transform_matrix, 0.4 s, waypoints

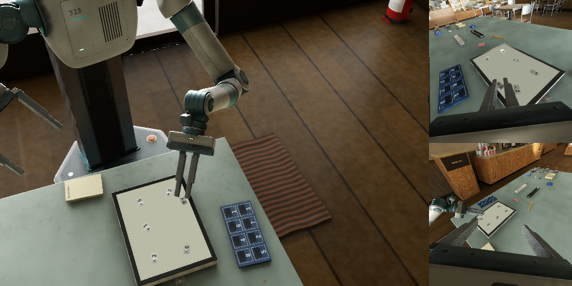R 509 -314 276, 67 47 -58, 44 -87 -21, 128. L 655 -18 45, 60 -58 -56, -70 -72 0, 18. Camera 1358 -358 1116, -57 36 -74, 53 85 0
right matrix: 0.599 0.443 0.667 0.509 0.118 -0.873 0.474 -0.314 0.792 -0.205 -0.575 0.276; gripper: 0.128
left matrix: 0.401 -0.696 0.596 0.655 -0.390 -0.718 -0.576 -0.018 0.829 -0.001 -0.560 0.045; gripper: 0.018

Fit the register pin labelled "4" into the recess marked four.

right matrix: 0.598 0.443 0.668 0.509 0.119 -0.873 0.473 -0.314 0.792 -0.204 -0.575 0.276
left matrix: 0.401 -0.695 0.596 0.654 -0.389 -0.719 -0.576 -0.018 0.829 -0.001 -0.559 0.044
